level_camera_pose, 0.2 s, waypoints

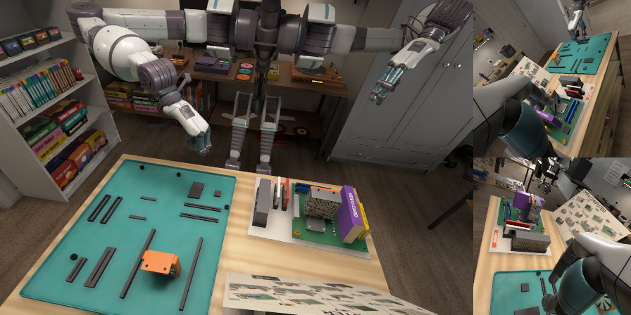R -97 484 566, 4 100 4, 74 0 -67, 9, tips 21 37 153, 24 78 154, 9 54 92. L 526 308 705, -1 100 0, 75 1 66, 119, tips 21 12 152, 34 -127 155, 9 -129 155. Base. Camera 694, 4 67 74, 100 -7 0
R476621391504600504574500433009t500500500i500500500m500500500 L632577426499600500575501566119t500500500i500500500m500500500 B500500500

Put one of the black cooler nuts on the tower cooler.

R463624395504600506582500442011t499499500i500502501m500500501 Lt501500500i500498500m500499500
